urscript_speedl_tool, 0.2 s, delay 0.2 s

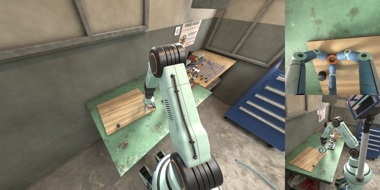R 49 699 502, 0 100 -1, -100 0 5, 26, tips 0 -22 133, 17 10 133, -18 11 133. Base. Head -37 47. Camera 709, 0 73 69, 100 0 0

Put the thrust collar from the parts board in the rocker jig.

speedl(in_tool([-0.026, -0.025, -0.139, 0.00, 0.00, 0.00]), a=5)
rq_move(238)
set_thumb([0.000, 0.000, 0.000])
set_index([0.000, 0.000, 0.000])
set_middle([0.000, 0.000, 0.000])
set_base([0.000, 0.000, 0.00])
set_head([0.00, 0.00])
